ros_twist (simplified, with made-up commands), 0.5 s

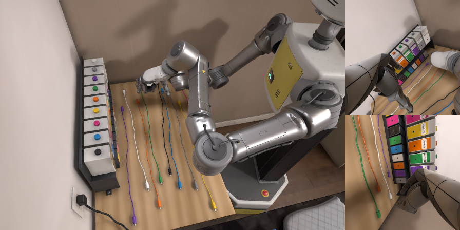R 712 -134 130, 38 -55 -74, 82 57 0, 11, tips 15 31 134, 17 70 135, 7 47 81, -11 44 71. L 637 60 294, 0 0 -100, -100 0 0, 73, tips 9 10 133, 17 -111 135, 7 -47 80, -11 -43 71. Base. Camera 568 691 966, -2 -61 -79, -100 -3 4

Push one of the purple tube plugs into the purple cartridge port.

right_twist: {linear: {x: 0.000, y: 0.000, z: -0.010}, angular: {x: 0.00, y: 0.00, z: 0.00}}
right_gripper: {position: 0.011}
right_thumb: {thumb_x: 0.000, thumb_y: 0.000, thumb_z: 0.000}
right_index: {index_x: 0.000, index_y: 0.000, index_z: 0.000}
right_middle: {middle_x: 0.000, middle_y: 0.000, middle_z: 0.000}
right_ring: {ring_x: 0.000, ring_y: 0.000, ring_z: 0.000}
left_twist: {linear: {x: 0.000, y: 0.000, z: -0.010}, angular: {x: 0.00, y: 0.00, z: 0.00}}
left_gripper: {position: 0.073}
left_thumb: {thumb_x: 0.000, thumb_y: 0.000, thumb_z: 0.000}
left_index: {index_x: 0.000, index_y: 0.000, index_z: 0.000}
left_middle: {middle_x: 0.000, middle_y: 0.000, middle_z: 0.000}
left_ring: {ring_x: 0.000, ring_y: 0.000, ring_z: 0.000}
cmd_vel: {linear: {x: 0.000, y: 0.000}, angular: {z: 0.000}}
